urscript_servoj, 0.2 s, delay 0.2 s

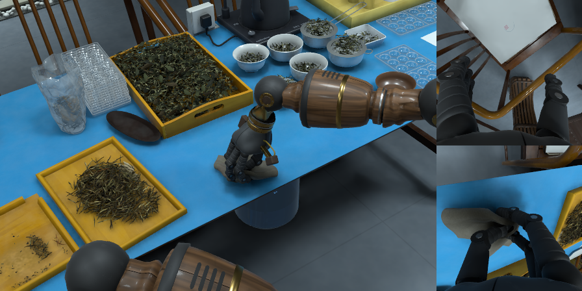R joints 30 13 55 -158 69 127, 683 -332 27, 32 14 -94, 67 67 33, 0, tips 0 -1 143, 23 -11 139, 0 15 150, -23 -10 139. L joints 48 0 54 0 -102 90, 699 237 175, 0 0 -100, 0 -100 0, 126, tips 0 76 145, 23 -74 147, 0 -74 147, -23 -74 147. Torso joints 821. Camera 441 541 908, 24 -72 -66, -96 -25 -7
servoj([0.5294, 0.2236, 0.9684, -2.7557, 1.2088, 2.2104]) # right
rq_move(255) # right
set_thumb([0.000, -0.001, 0.143]) # right
set_index([0.023, -0.011, 0.139]) # right
set_middle([0.000, 0.015, 0.150]) # right
set_ring([-0.023, -0.010, 0.139]) # right
servoj([0.8438, -0.0007, 0.9366, -0.0010, -1.7813, 1.5703]) # left
rq_move(0) # left
set_thumb([0.000, 0.076, 0.145]) # left
set_index([0.023, -0.074, 0.147]) # left
set_middle([0.000, -0.074, 0.147]) # left
set_ring([-0.023, -0.074, 0.147]) # left
set_torso([0.821])

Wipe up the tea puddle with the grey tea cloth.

servoj([0.5038, 0.3171, 0.9765, -2.6555, 1.2180, 2.1580]) # right
set_thumb([0.000, 0.024, 0.124]) # right
set_index([0.023, -0.012, 0.138]) # right
set_middle([0.000, -0.014, 0.137]) # right
set_ring([-0.023, -0.013, 0.138]) # right
